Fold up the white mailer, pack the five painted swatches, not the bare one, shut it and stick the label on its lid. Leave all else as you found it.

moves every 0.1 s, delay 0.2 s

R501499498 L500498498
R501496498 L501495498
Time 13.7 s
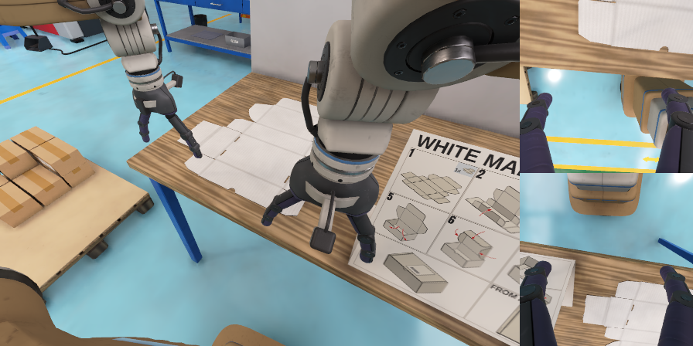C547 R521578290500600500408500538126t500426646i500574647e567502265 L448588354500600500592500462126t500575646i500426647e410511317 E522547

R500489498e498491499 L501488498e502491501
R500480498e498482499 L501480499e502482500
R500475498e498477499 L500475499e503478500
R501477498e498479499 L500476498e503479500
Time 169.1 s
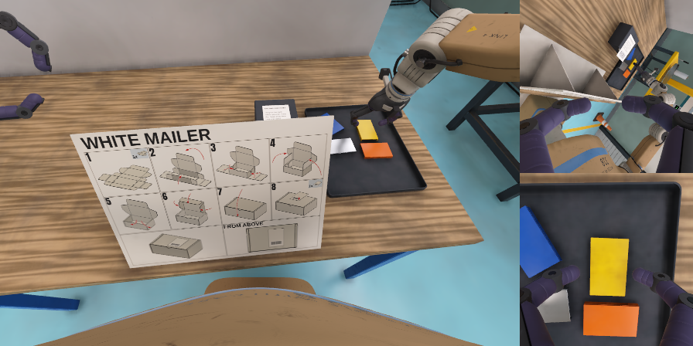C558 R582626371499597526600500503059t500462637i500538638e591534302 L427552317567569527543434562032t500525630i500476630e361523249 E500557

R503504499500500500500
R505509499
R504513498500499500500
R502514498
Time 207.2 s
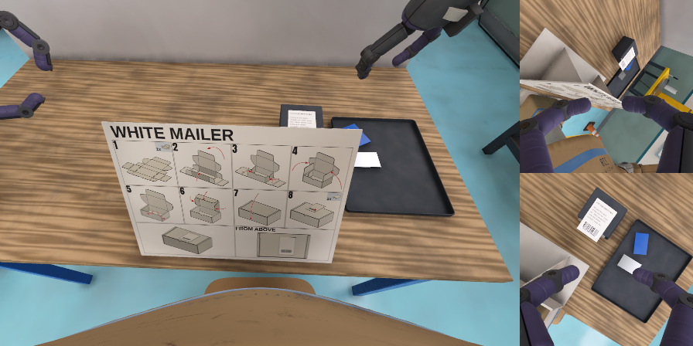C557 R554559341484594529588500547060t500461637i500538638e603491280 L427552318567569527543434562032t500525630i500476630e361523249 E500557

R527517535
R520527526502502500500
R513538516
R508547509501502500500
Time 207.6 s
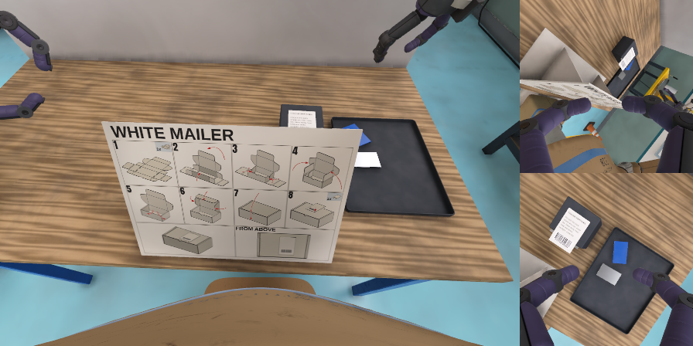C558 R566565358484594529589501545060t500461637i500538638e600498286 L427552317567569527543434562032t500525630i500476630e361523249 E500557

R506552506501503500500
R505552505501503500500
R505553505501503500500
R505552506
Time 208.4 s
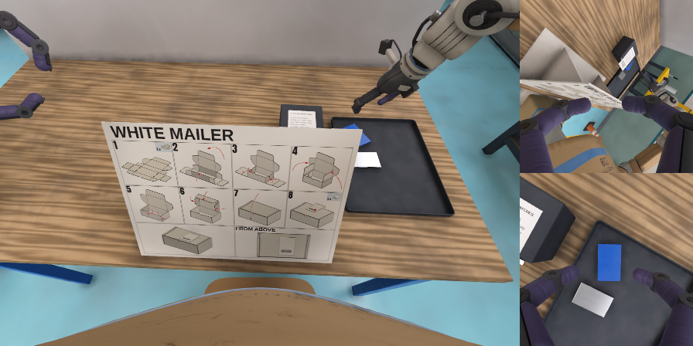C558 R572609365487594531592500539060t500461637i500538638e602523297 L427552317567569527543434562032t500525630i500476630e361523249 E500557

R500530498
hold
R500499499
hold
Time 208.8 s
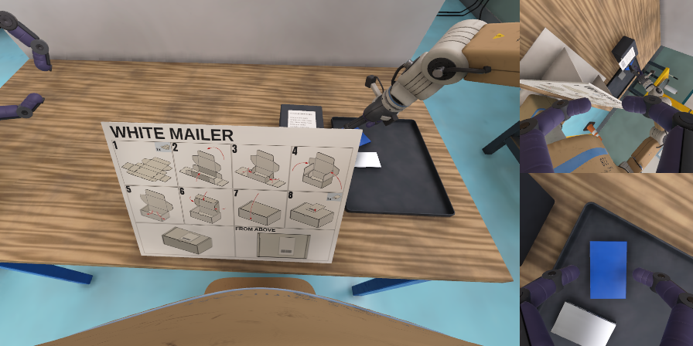C558 R572626365486594531592500539060t500461637i500538638e601532298 L427552317567569527543434562032t500525630i500476630e361523249 E500557

R500499499
R501500499
R503503498500498500500
R505507498500496500500
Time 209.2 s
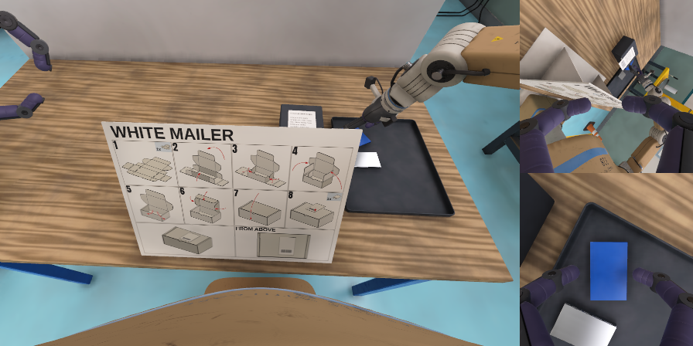C558 R572626366486594532592500539060t500461637i500538638e601532298 L427552317567569527543434562032t500525630i500476630e361523249 E500557

R504512499
R502516499
R501510499
hold
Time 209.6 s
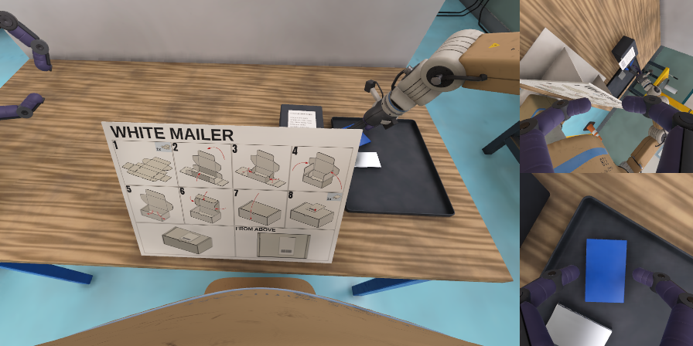C558 R573632366485594531591500542060t500461637i500538638e600536299 L427552317567569527543434562032t500525630i500476630e361523249 E500557

hold
Rt500500501
R501502498t500503498i500494493
R500505498t500512493i500488493
R501508499i500488494
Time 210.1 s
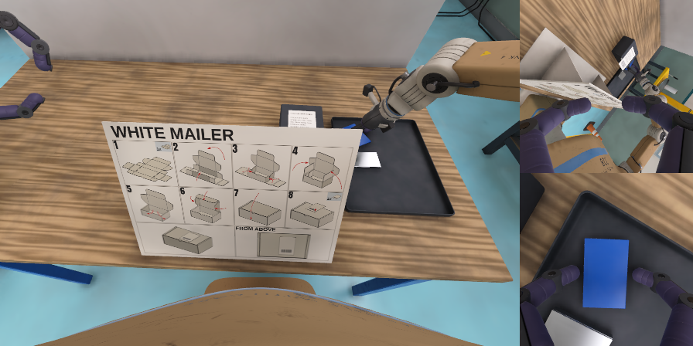C557 R573632366485594531591501542057t500462637i500536636e600536299 L427552317567569527543434562032t500525630i500476630e361523249 E500557

R502506500t500509496i500502500
Rt500497505i500499500
Rt500498505i500496499
Rt500499504i500492498
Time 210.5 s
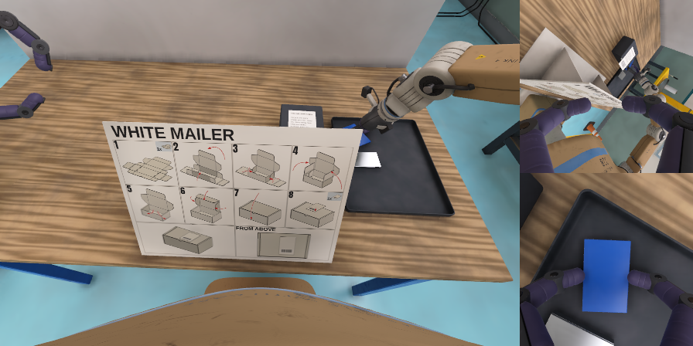C557 R573633366485594531591501542047t500468632i500532632e599538299 L427552318567569527543434562032t500525630i500476630e361523250 E500557

Rt500501502i500492496
Rt500504497i500492496
Rt500505496i500493497
Ri500494499
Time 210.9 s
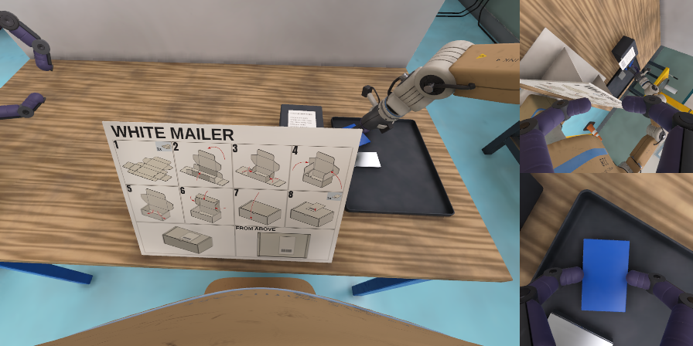C557 R573633366484594531591501542045t500467632i500528629e599537299 L427552318567569527543434562032t500525630i500476630e361522250 E500557

hold
Rt500505499
R501498498
R501494498
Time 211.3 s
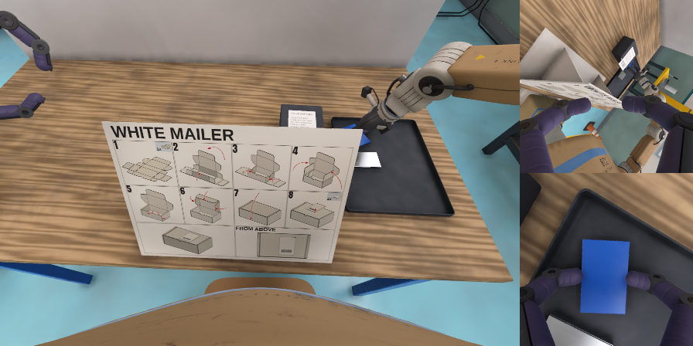C557 R573634366485594531591501542045t500467630i500529630e599538299 L427552317567569527543434562032t500525630i500476630e361523249 E500557

R501490498
R501484498
R500468499
R500452498e503467496
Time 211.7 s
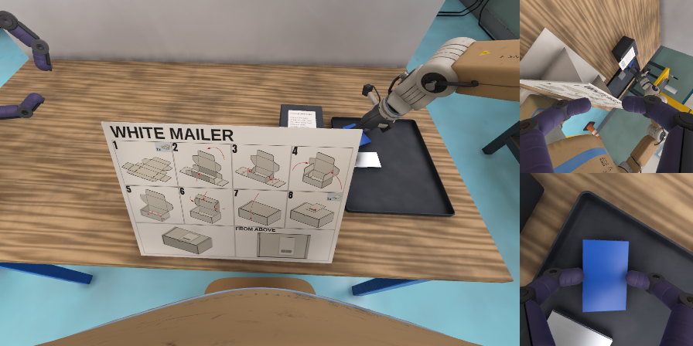C558 R573630366485594531591500542044t500468631i500528631e600535298 L427552317567569527543434562032t500525630i500476630e361523249 E500557

R499444496500501500500
R497445494500502500500i500493498
R495445492499503500500
R495445490499504500500
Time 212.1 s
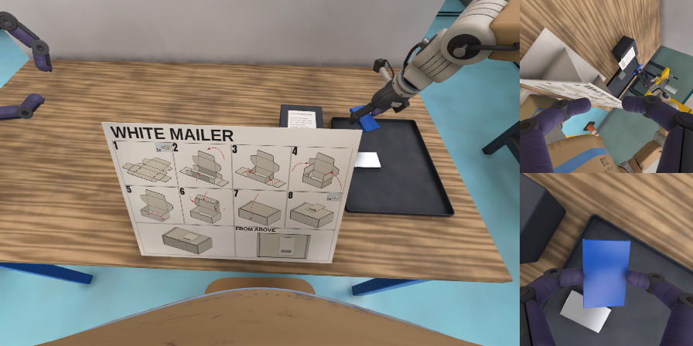C558 R573609365486594532591500541043t500468631i500528631e603520295 L427552317567569527543434562032t500525630i500476630e361523249 E500557

R495445490499504500500
R494445490499503500500
R494445490500503500500
R493445490500504500500
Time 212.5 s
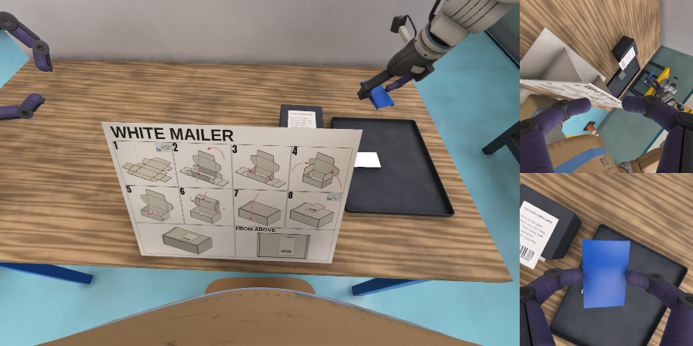C558 R570586361487594532593500536043t500468631i500528631e603507290 L427552317567569527543434562032t500525630i500476630e361523249 E500557

R490451486499504500500i500492497
R486458479499503500500
R479473469499502499500
R472484459499502500500
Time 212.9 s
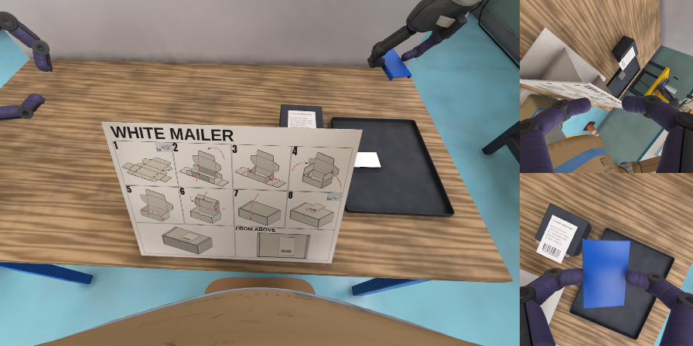C558 R566565356489594533595500531043t500468631i500528631e601496285 L427552317567569527543434562032t500525630i500476630e361523249 E500557

R470491456499502500500
R470491455500502500500
R469491454e492486491
R469491455499501501500e488485492
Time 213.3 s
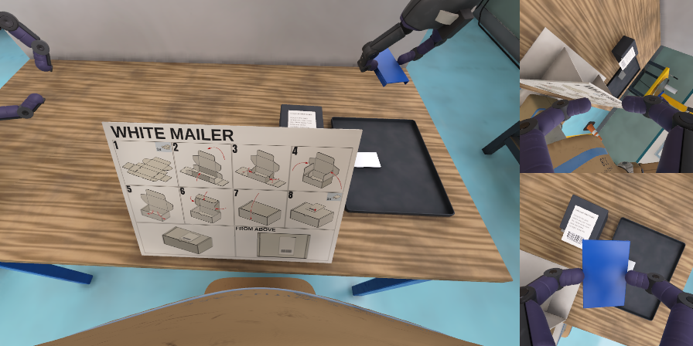C557 R551560336491594534596499528043t500468631i500528631e601490280 L427552317567569527543434562032t500525630i500476630e361523249 E500557

R468491454498502501500e484485493
R471492457
R483495473499501500500
R494498490
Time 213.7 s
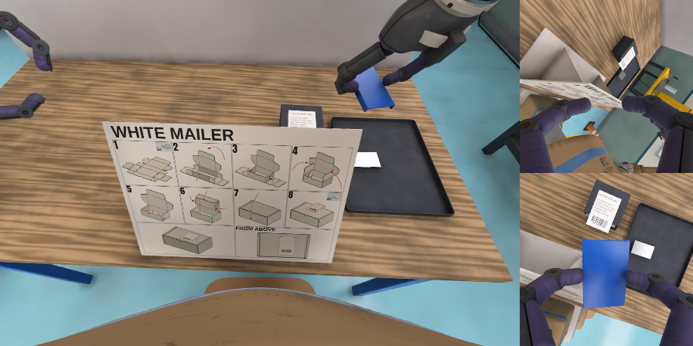C557 R540556320491594534597500526043t500468631i500528631e596484276 L427552318567569527543434562032t500525630i500476630e361523249 E500557

hold
hold
R501499498
B500502500
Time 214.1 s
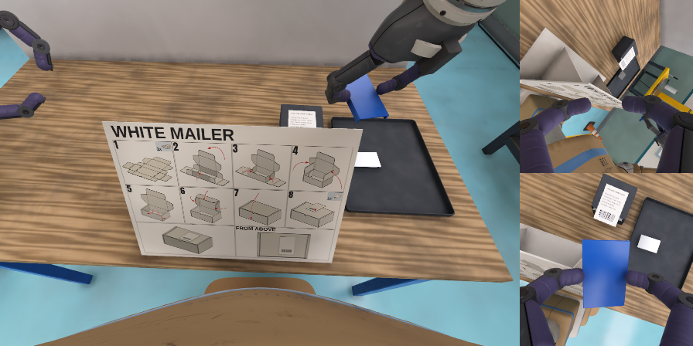C557 R538556317491594533597500525043t500468631i500528631e595483276 L427552318567569527543434562032t500525630i500476630e361522249 E500557

B499506500
B498511500
B498516500
Ri500492496 B497520499
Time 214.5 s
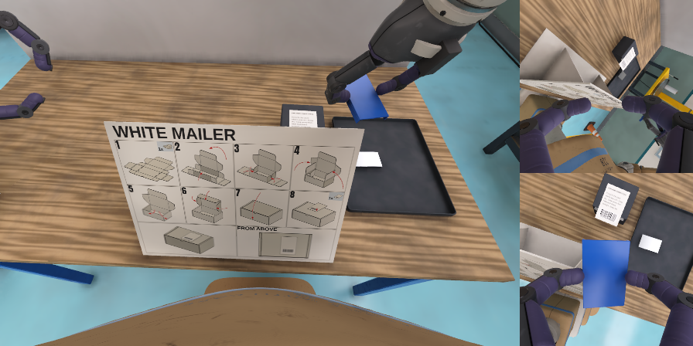C557 R538556317491594533597500525043t500468631i500528631e594483276 L427552318567569527543434562032t500525630i500476630e360523249 E500557

B496524499
B496529500
B495533500
B494537499
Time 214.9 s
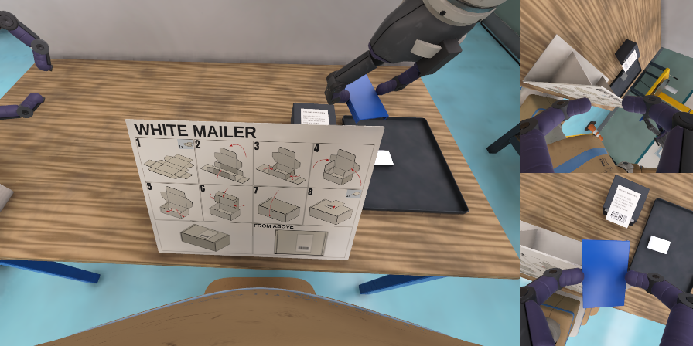C557 R538556317491594533597500525043t500468631i500528631e594483276 L427552318567569527543434562032t500525630i500476630e361523249 E500557

B494541499
B494545500
B493547500
B492551499
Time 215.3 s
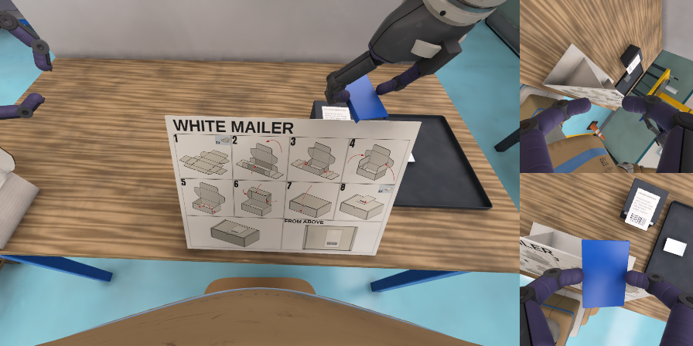C557 R538556317491594533597500525043t500468631i500528631e597483276 L427552318567569527543434562032t500525630i500476630e364523250 E500557

B492554499
B492557499
B492559499
B491560499
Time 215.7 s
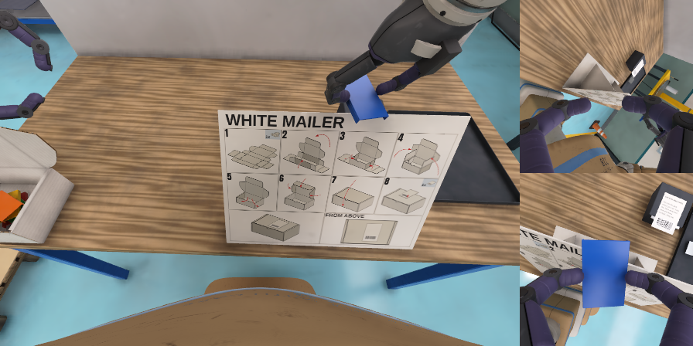C557 R538556317491594533597500525043t500468631i500528631e598483277 L427552318567569527543434562032t500525630i500476630e364523250 E500557

B491562499
B490565499
B490565499
B490565499
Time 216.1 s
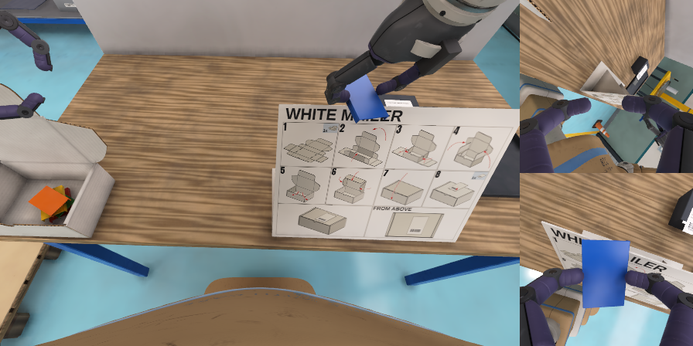C557 R538556317491594533597500525043t500468631i500528631e598483277 L427552318567569527543434562032t500525630i500476630e365523250 E500557

B490566499
B491566499
B491566499
B490566499
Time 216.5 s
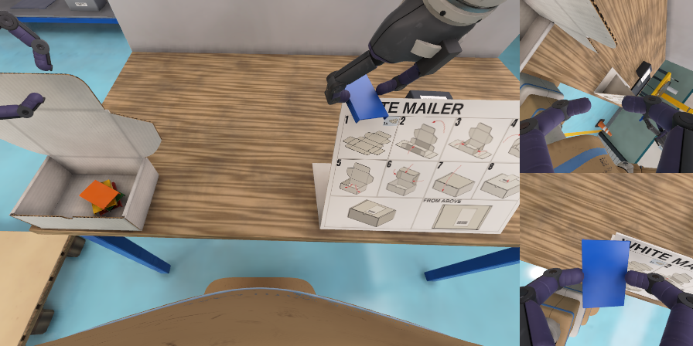C557 R538556317491594533597500525043t500468631i500528631e595483276 L427552318567569527543434562032t500525630i500476630e361522250 E500557

B490565499
B491563499
B491562499
B491560499
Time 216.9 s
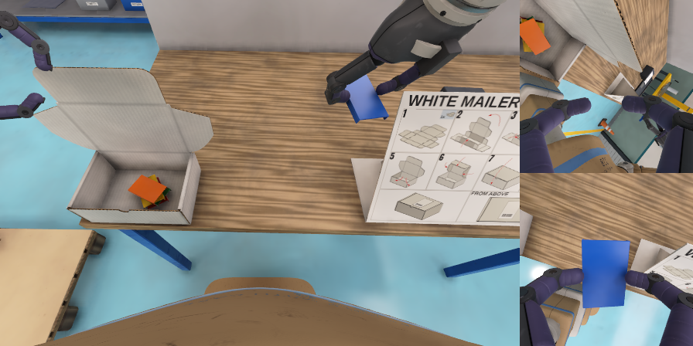C557 R538556317491594533597500525043t500468631i500528631e598483277 L427552318567569527543434562032t500525630i500476630e365522250 E500557

B491557499
B492554499
B492553500
B493550500
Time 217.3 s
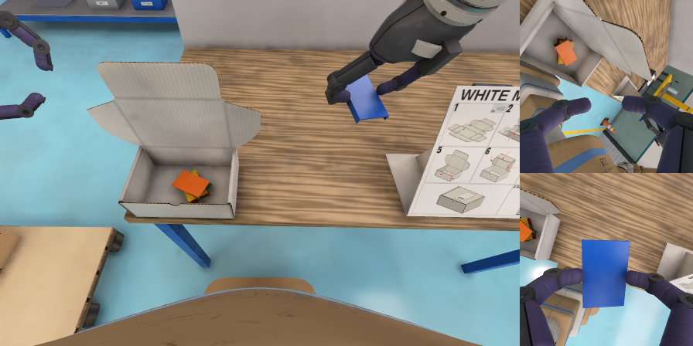C557 R538556317491594533597500525043t500468631i500528631e595483276 L428552318567569527543434562032t500525630i500476630e362522250 E500557

B493547499
B494543499
B494539499
B495536499
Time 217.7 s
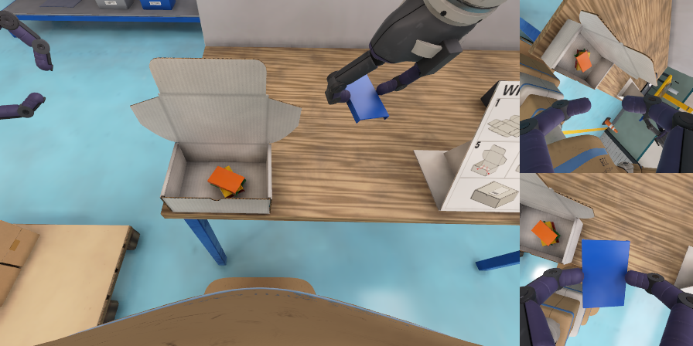C557 R538556317491594533597500525043t500468631i500528631e596483276 L428552318567569527543434562032t500525630i500476630e362522250 E500557

B495532500
B496527500
B497523500
B497518500
